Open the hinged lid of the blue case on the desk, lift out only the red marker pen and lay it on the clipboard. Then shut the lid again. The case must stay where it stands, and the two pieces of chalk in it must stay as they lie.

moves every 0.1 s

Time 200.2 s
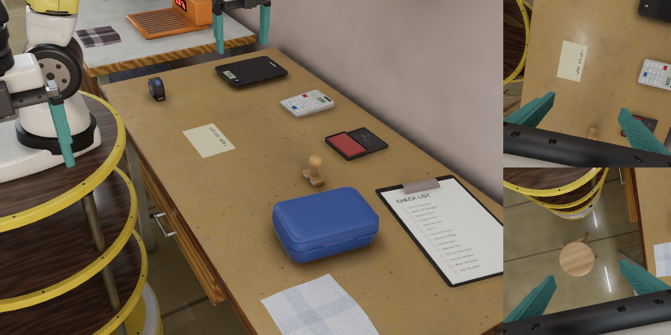C537 R423600376500600500588500548110e347518418 L492622535500600500587500549110e422517497

R498499500 L499499500
L501502496
L506508488
R499500501 L513515475497501498500
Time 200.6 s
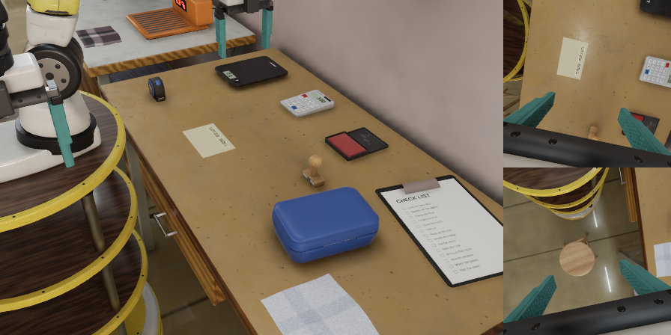C537 R422600376500600500588500548110e347518418 L495625531500600500587500548110e423517497

L521522461494502497486
L527526453491503496500
L528527449488504495500
L528527448487504494500
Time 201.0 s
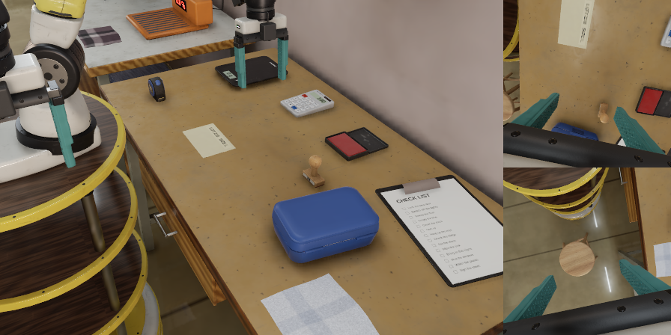C537 R423600376500600500588500548110e347518418 L506637510505599485590502544096e432520496

L529526447487504493500
L529526448487504493500
L528527449486504493500
L528528449486504493500
